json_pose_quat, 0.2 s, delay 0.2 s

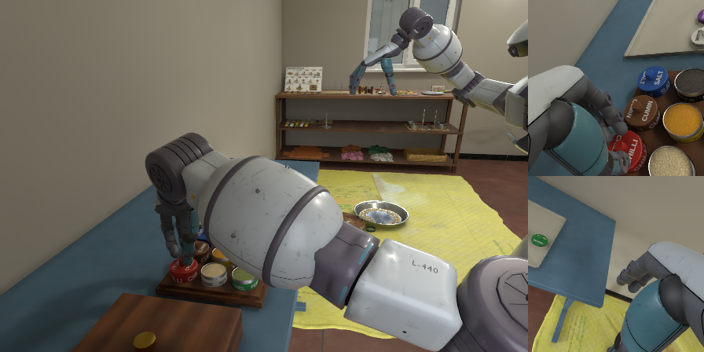R 591 -363 1117, 0 0 -100, 100 0 0, 119, tips 21 -14 152, 30 130 154, 6 130 155. L 839 485 881, 0 0 -100, -84 54 0, 21, tips 21 -36 153, 34 -77 154, 9 -78 154. Base. Camera 439 960 1265, 39 -85 -35, -91 -40 -2
{"right": {"position": [0.591, -0.363, 1.117], "rotation": [0.000, 0.707, 0.707, 0.000], "gripper": 0.119, "thumb": [0.021, -0.014, 0.152], "index": [0.030, 0.130, 0.154], "middle": [0.006, 0.130, 0.155]}, "left": {"position": [0.839, 0.485, 0.881], "rotation": [0.000, -0.479, 0.878, -0.001], "gripper": 0.021, "thumb": [0.021, -0.036, 0.153], "index": [0.034, -0.077, 0.154], "middle": [0.009, -0.078, 0.154]}, "base": [0.000, 0.000, 0.000]}

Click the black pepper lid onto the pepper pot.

{"right": {"position": [0.591, -0.364, 1.117]}, "left": {"position": [0.845, 0.406, 0.897], "rotation": [0.000, -0.479, 0.878, 0.000], "gripper": 0.020, "thumb": [0.021, -0.037, 0.153], "index": [0.034, -0.078, 0.154]}}
